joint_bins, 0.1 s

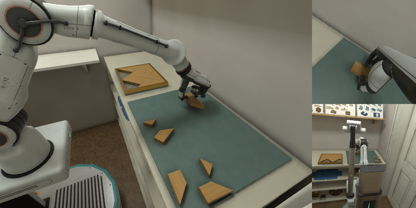R joints 2 30 83 -11 35 -6, 799 -5 894, 0 1 -100, 100 -7 0, 22, tips 24 37 155, 24 96 157, 9 64 89, -15 60 80, -31 59 73. Torso joints 404. Base. Camera 398 -493 1326, 31 73 -61, 92 -39 0

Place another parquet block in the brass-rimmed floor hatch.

124 125 130 119 127 142 12 128 128 128 128 128 128 128 128 128 128 128 128 128 128 128 128 128 128 128
